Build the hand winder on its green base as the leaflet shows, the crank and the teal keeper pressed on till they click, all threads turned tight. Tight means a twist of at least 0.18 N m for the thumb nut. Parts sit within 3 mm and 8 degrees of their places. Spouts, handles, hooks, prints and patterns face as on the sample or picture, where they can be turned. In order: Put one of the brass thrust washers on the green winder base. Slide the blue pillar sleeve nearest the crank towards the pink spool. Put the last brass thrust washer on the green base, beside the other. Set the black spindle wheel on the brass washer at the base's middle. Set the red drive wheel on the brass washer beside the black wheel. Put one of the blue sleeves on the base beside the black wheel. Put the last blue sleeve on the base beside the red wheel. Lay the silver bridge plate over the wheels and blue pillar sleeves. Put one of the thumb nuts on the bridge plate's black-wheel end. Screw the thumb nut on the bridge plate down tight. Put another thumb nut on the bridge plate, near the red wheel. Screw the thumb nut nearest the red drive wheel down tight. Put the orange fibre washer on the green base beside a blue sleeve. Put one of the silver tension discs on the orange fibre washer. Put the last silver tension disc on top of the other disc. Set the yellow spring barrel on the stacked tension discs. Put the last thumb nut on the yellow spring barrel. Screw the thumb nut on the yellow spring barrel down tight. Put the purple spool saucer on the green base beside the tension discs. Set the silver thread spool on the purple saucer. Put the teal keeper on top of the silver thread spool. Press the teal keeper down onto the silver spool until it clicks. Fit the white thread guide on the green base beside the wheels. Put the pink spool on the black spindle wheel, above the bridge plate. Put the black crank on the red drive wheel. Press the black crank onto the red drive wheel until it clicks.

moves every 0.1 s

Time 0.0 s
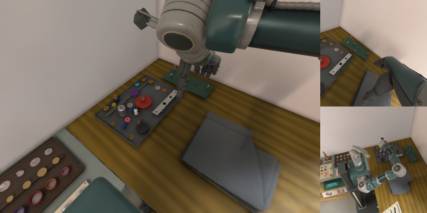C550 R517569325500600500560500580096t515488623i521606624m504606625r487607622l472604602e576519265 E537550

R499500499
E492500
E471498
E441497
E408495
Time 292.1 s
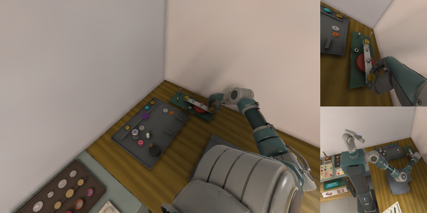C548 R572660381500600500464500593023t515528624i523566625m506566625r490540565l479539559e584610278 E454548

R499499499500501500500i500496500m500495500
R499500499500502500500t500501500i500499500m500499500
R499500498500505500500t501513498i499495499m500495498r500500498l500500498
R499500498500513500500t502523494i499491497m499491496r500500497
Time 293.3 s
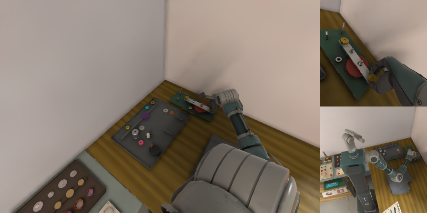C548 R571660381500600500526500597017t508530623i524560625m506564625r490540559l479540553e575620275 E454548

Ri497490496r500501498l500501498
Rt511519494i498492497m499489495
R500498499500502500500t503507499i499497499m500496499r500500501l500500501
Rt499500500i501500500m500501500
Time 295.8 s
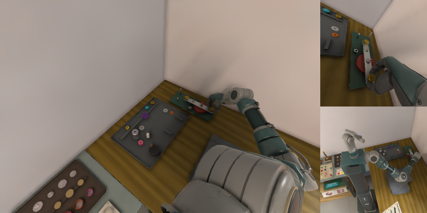C548 R571660381500600500465500594024t515524625i524563625m506563626r490540566l479539560e585609277 E454548

R500500498500513500500t500508498i500498499m500495498
R499499499500522500500t501519495i499493497m500490496r500501498l500500498
R499499499500527500500t502528491i498488495m499485494r500500497l500500497
R499499499500528500500t503524492i498489496
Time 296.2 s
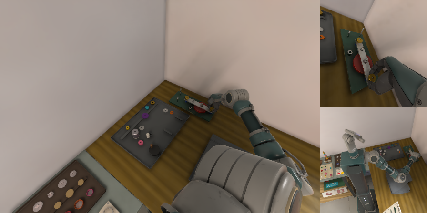C548 R571660381500600500492500600019t513529624i524562625m506563625r490540564l479539558e582613275 E454548

R499499500500527500500t504517495i498492498m499488496r500500497l501500497
R500499500500526500500t506518494m500487495r500500497
R500499500500517500500t508521493i498491497m500486494l501501498
R500499499t510525492i498490497m500484493r500500497l500500498
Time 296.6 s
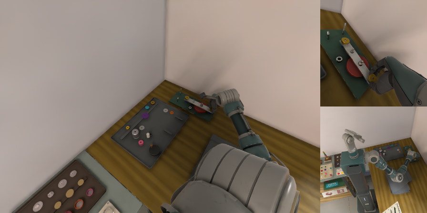C548 R571660381500600500525500597018t509529623i524560625m506563626r491540561l479540555e576619275 E454548

Rt512526490i498490496l500500498
Rm499483492r499500497l500500498
R500499499500502500500t513526490r499501498l500501498
R500499499500510500500
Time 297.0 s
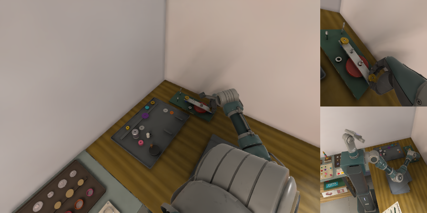C548 R571660381500600500526500597017t510529623i524560624m507563626r490540558l479540553e576619275 E454548

R500499499500517500500
R500499499500514500500t514526490r500501499l500501499
hold
hold
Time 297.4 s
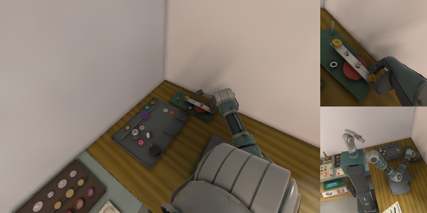C548 R571660381500600500541500591018t509529623i524560624m507563626r490541557l478541552e572622276 E454548

R500499499500511500500t516527490r500502499
R500499499500519500500
R499499499500515500500t516527490
hold
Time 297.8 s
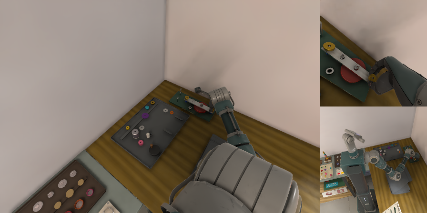C548 R571660381500600501555500583017t518530624i524559624m507564626r490543556l478542551e568624278 E454548

Rt508525490m498482491
Rt492515494m499485494
R500498495t490504500i499493498m499486495
R500495494t489498502i499495499m500489496
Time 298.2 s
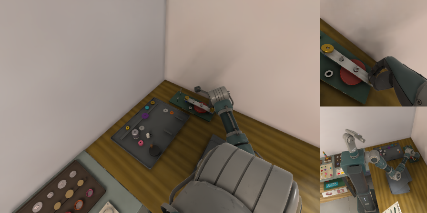C548 R571660381500600501556499583000t527549617i523557623m506561625r490543556l478542551e568624278 E454548

R500491494t493497502i499496499m500493497
R500488494t492496502i500498500m500494498r500499502l501499501
R500488495t493490504i501503500m500498498r500499504l501499504
R499493498t494490503i501505501m500503500r500497507l500499505
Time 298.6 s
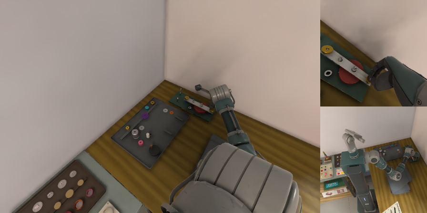C548 R571656381500600500557500582000t522545620i523556624m506556624r490542557l479541552e568624279 E454548

Rt495491503i501505501r500498508l500499504
Rt496493502
Rt497495502l500500502
Rl500500502
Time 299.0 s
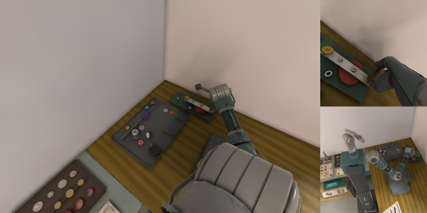C548 R571655381500600500557500582012t516534623i524561625m506561625r490540565l478540557e569623280 E454548

hold
R500495499
R500487499l500499501
R500478499
